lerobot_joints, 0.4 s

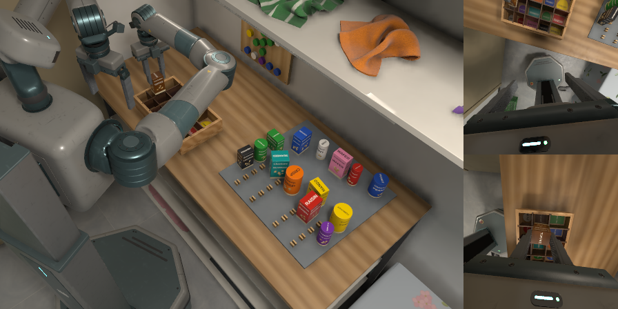R joints 83 4 -82 86 -98 98 18, 584 90 152, -1 -1 -100, 89 -46 0, 46. L joints 110 11 -71 136 -60 90 -51, 284 12 339, 0 0 -100, 0 -100 0, 128. Torso joints 688. Base. Camera -333 -711 1177, 55 28 -79, 46 -89 0
{"right_j1.pos": 83.0, "right_j2.pos": 3.6, "right_j3.pos": -81.7, "right_j4.pos": 85.7, "right_j5.pos": -97.6, "right_j6.pos": 97.6, "right_j7.pos": 18.2, "right_grip.pos": 36, "left_j1.pos": 110.3, "left_j2.pos": 11.2, "left_j3.pos": -71.4, "left_j4.pos": 136.3, "left_j5.pos": -60.1, "left_j6.pos": 90.4, "left_j7.pos": -51.5, "left_grip.pos": 100, "t1.pos": 687.9, "forward.pos": 0.0, "left.pos": 0.0, "turn_left.pos": 0.0}

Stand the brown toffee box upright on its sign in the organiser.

{"right_j1.pos": 83.4, "right_j2.pos": 0.4, "right_j3.pos": -82.3, "right_j4.pos": 81.2, "right_j5.pos": -98.1, "right_j6.pos": 96.7, "right_j7.pos": 12.9, "right_grip.pos": 33, "left_j1.pos": 110.3, "left_j2.pos": 11.2, "left_j3.pos": -71.4, "left_j4.pos": 136.3, "left_j5.pos": -60.2, "left_j6.pos": 90.4, "left_j7.pos": -51.5, "left_grip.pos": 100, "t1.pos": 687.9, "forward.pos": 0.1, "left.pos": 0.0, "turn_left.pos": 0.0}
